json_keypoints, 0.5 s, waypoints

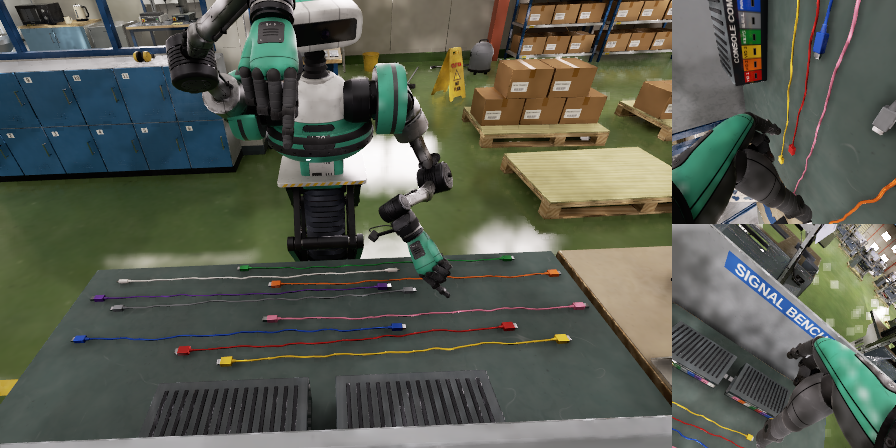R 560 -23 600, 0 0 -100, 100 0 0, 72, tips 15 -12 123, 15 106 124, 6 44 74, -10 40 66, -21 39 60. L 382 315 109, -12 74 -66, -96 7 25, 72, tips 15 12 123, 15 -106 124, 6 -44 74, -10 -40 66, -21 -39 60. Base. Camera 1079 38 795, -81 0 -59, 2 100 -3
{"right": {"points": [560.3, -22.7, 719.9, 514.5, -22.5, 599.8, 606.4, -22.5, 599.9], "thumb": [15.1, -12.3, 123.0], "index": [15.4, 105.5, 123.8], "middle": [6.0, 43.7, 74.2], "ring": [-9.7, 40.2, 66.4], "little": [-21.1, 38.8, 60.0]}, "left": {"points": [396.7, 225.8, 188.5, 337.4, 317.5, 120.8, 426.1, 311.5, 97.4], "thumb": [15.1, 12.3, 123.0], "index": [15.4, -105.5, 123.8], "middle": [6.1, -43.6, 74.2], "ring": [-9.7, -40.4, 66.3], "little": [-21.0, -38.8, 60.0]}, "base": [0.0, 0.0, 0.000]}

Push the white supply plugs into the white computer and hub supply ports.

{"right": {"points": [561.7, -19.3, 715.5, 514.3, -16.7, 596.1, 605.9, -15.9, 594.9], "thumb": [14.9, -12.0, 123.1], "index": [15.6, 105.6, 124.2], "middle": [6.1, 43.7, 74.1], "ring": [-9.8, 40.2, 66.2], "little": [-20.9, 38.9, 60.0]}, "left": {"points": [358.9, 138.0, 218.0, 313.2, 223.5, 133.7, 404.8, 223.2, 133.5], "thumb": [15.0, 12.0, 123.1], "index": [15.6, -105.7, 124.2], "middle": [6.1, -43.6, 74.1], "ring": [-9.7, -40.4, 66.1], "little": [-20.8, -38.9, 60.0]}, "base": [-0.2, 0.0, 0.000]}
